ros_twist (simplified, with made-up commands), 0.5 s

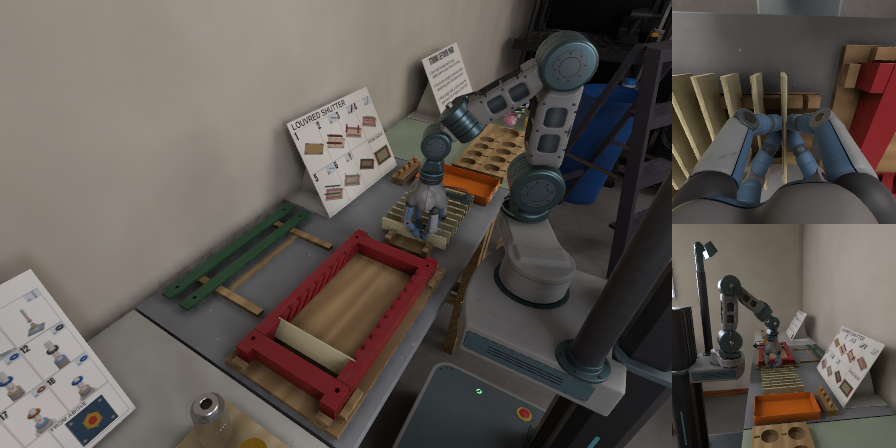R 349 -80 46, 0 0 -100, 70 71 0, 8, tips 0 -13 157, 14 0 157, 0 14 157, -13 0 157. Base. Camera 84 774 696, 43 -68 -59, -84 -54 1

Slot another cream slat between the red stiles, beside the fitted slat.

twist: {linear: {x: 0.001, y: 0.003, z: 0.052}, angular: {x: 0.00, y: -0.01, z: 0.00}}
gripper: {position: 0.000}
thumb: {thumb_x: 0.000, thumb_y: 0.013, thumb_z: -0.012}
index: {index_x: -0.019, index_y: 0.000, index_z: -0.019}
middle: {middle_x: 0.000, middle_y: -0.020, middle_z: -0.021}
ring: {ring_x: 0.019, ring_y: 0.000, ring_z: -0.019}
cmd_vel: {linear: {x: 0.000, y: 0.000}, angular: {z: 0.000}}
